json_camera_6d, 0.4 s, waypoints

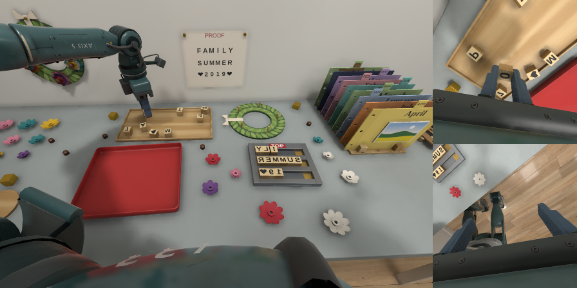R 355 6 139, 0 70 71, 93 26 -25, 110. L -227 -109 627, 0 70 72, 53 61 -59, 23. Base. Head 21 46. Camera 1238, 0 -70 -71
{"right": {"position": [0.355, 0.006, 0.139], "rotation": [0.359, -0.667, 0.653, 0.933, 0.257, -0.251], "gripper": 0.110}, "left": {"position": [-0.227, -0.109, 0.627], "rotation": [0.851, -0.374, 0.369, 0.525, 0.612, -0.591], "gripper": 0.023}, "base": [0.000, 0.000, 0.000], "head": [0.368, 0.796]}

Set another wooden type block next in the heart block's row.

{"right": {"position": [0.355, 0.006, 0.138], "rotation": [0.359, -0.667, 0.653, 0.933, 0.257, -0.251], "gripper": 0.110}, "left": {"position": [-0.132, -0.075, 0.592], "rotation": [0.959, 0.206, -0.193, -0.282, 0.687, -0.669], "gripper": 0.017}, "base": [0.000, 0.000, 0.000], "head": [0.365, 0.795]}
